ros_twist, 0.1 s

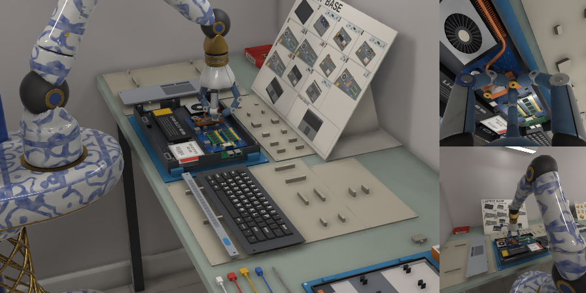R 490 19 19, -1 0 -100, 50 -87 0, 18, tips 0 -17 132, 15 9 132, -15 8 133. Base. Camera -69 -1615 832, 29 84 -46, 94 -34 -3

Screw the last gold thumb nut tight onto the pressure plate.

twist: {linear: {x: 0.003, y: -0.001, z: 0.006}, angular: {x: 0.04, y: 0.00, z: 2.15}}
gripper: {position: 0.020}
thumb: {thumb_x: 0.000, thumb_y: -0.015, thumb_z: 0.010}
index: {index_x: 0.000, index_y: 0.000, index_z: 0.000}
middle: {middle_x: 0.000, middle_y: 0.000, middle_z: 0.000}
cmd_vel: {linear: {x: 0.000, y: 0.000}, angular: {z: 0.00}}
